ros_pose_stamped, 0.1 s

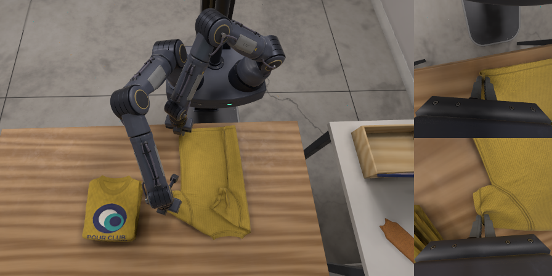R 616 -232 816, 2 5 -100, 38 92 5, 6. L 295 -171 814, 1 5 -100, 26 96 5, 7. Base. Camera 750 -150 1892, -36 8 -93, 7 100 6
right_pose: {position: {x: 0.6164, y: -0.2315, z: 0.8156}, orientation: {x: 0.193, y: 0.981, z: 0.025, w: 0.006}}
right_gripper: {position: 0.0065}
left_pose: {position: {x: 0.2951, y: -0.1712, z: 0.8141}, orientation: {x: 0.133, y: 0.991, z: 0.027, w: 0.002}}
left_gripper: {position: 0.0065}
base: {forward: 0.0000, left: 0.0000, turn_left: 0.000}

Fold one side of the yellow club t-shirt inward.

right_pose: {position: {x: 0.6169, y: -0.2290, z: 0.8134}, orientation: {x: 0.193, y: 0.981, z: 0.026, w: 0.006}}
right_gripper: {position: 0.0057}
left_pose: {position: {x: 0.2962, y: -0.1689, z: 0.8134}, orientation: {x: 0.133, y: 0.991, z: 0.027, w: 0.002}}
left_gripper: {position: 0.0058}
base: {forward: 0.0001, left: 0.0000, turn_left: 0.000}
